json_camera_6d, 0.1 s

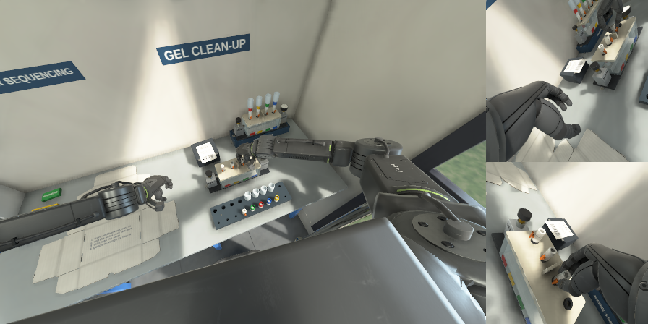R -1 -8 737, -3 53 85, -74 -58 34, 6, tips 12 29 104, 20 48 105, 5 48 104, -8 36 47, -18 35 43. L -278 110 587, -1 55 83, -7 83 -55, 34, tips 13 -16 104, 20 -62 105, 5 -62 105, -9 -34 55, -18 -33 50. Base. Head -14 56. Camera 1532, 0 -56 -83
{"right": {"position": [-0.001, -0.008, 0.737], "rotation": [-0.671, 0.620, -0.407, -0.741, -0.582, 0.335], "gripper": 0.006, "thumb": [0.012, 0.029, 0.104], "index": [0.020, 0.048, 0.105], "middle": [0.005, 0.048, 0.104], "ring": [-0.008, 0.036, 0.047], "little": [-0.018, 0.035, 0.043]}, "left": {"position": [-0.278, 0.110, 0.587], "rotation": [0.997, 0.066, -0.029, -0.071, 0.832, -0.551], "gripper": 0.034, "thumb": [0.013, -0.016, 0.104], "index": [0.020, -0.062, 0.105], "middle": [0.005, -0.062, 0.105], "ring": [-0.009, -0.034, 0.055], "little": [-0.018, -0.033, 0.050]}, "base": [0.000, 0.000, 0.000], "head": [-0.244, 0.978]}

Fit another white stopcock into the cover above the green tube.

{"right": {"position": [-0.001, -0.006, 0.738], "rotation": [-0.670, 0.619, -0.410, -0.742, -0.575, 0.345], "gripper": 0.000, "thumb": [0.012, 0.030, 0.104], "index": [0.020, 0.048, 0.106], "middle": [0.005, 0.048, 0.105], "ring": [-0.008, 0.036, 0.047], "little": [-0.018, 0.035, 0.043]}, "left": {"position": [-0.278, 0.109, 0.589], "rotation": [0.997, 0.065, -0.030, -0.071, 0.830, -0.553], "gripper": 0.034, "thumb": [0.013, -0.016, 0.104], "index": [0.020, -0.062, 0.105], "middle": [0.004, -0.062, 0.105], "ring": [-0.009, -0.034, 0.055], "little": [-0.018, -0.033, 0.050]}, "base": [0.000, 0.000, 0.000], "head": [-0.244, 0.978]}
